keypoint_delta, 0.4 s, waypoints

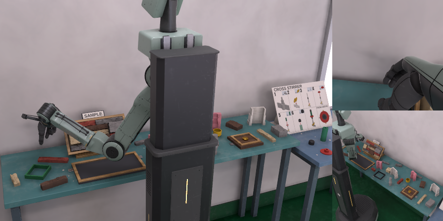R -592 894 1719, -27 96 10, 0 -10 99, 40, tips 20 27 149, 31 85 150, 8 85 150, -13 48 80. Base. Camera 1802, 1 39 92, 100 -2 0

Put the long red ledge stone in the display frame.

R518547472556504482559515474t500500500i500500500m500500500r500500499 B500500500
